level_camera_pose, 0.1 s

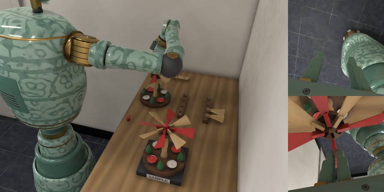R 37 619 1129, -40 91 9, -22 0 -98, 6. L -697 832 1257, 0 100 0, 97 0 -25, 44. Base. Camera 1631, 0 59 81, 100 0 0
R509655532460591509478500402006 L326708564500600500597500475044 B500500500

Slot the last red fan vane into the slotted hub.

R509655532459591508478498402000
